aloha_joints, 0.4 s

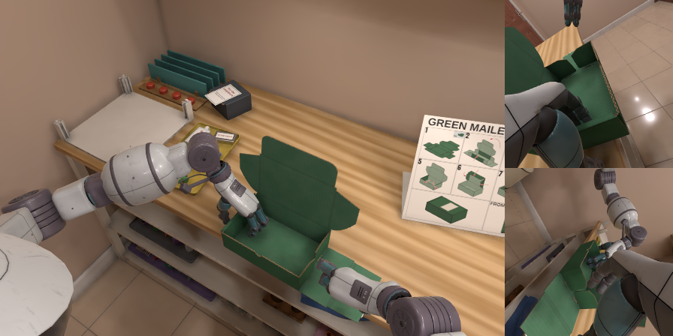R joints 82 75 -68 123 96 -32 -70, 629 -230 924, 57 12 -81, -8 99 10, 90, tips 21 3 153, 30 113 155, 6 113 155. L joints 72 40 -48 99 77 -78 -38, 689 122 827, -2 10 -100, -15 98 10, 58, tips 21 -19 153, 30 -98 155, 5 -97 154. Torso joints 437. Base. Camera 156 -316 1770, 56 40 -72, 55 -84 -4
[1.259, 0.691, -0.846, 1.731, 1.347, -1.353, -0.657, 0.49, 0.021, -0.019, 0.153, 0.030, -0.098, 0.155, 0.005, -0.097, 0.154, 1.426, 1.317, -1.194, 2.146, 1.669, -0.560, -1.223, 0.75, 0.021, 0.003, 0.153, 0.030, 0.113, 0.155, 0.006, 0.113, 0.155, 0.437, 0.000, 0.000, 0.000]

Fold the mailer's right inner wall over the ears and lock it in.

[1.262, 0.690, -0.864, 1.726, 1.317, -1.363, -0.652, 0.46, 0.021, -0.019, 0.153, 0.029, -0.091, 0.155, 0.005, -0.097, 0.154, 1.367, 1.373, -1.221, 2.192, 1.533, -0.472, -1.270, 0.76, 0.021, 0.003, 0.153, 0.030, 0.113, 0.155, 0.006, 0.113, 0.155, 0.437, 0.000, 0.000, 0.000]
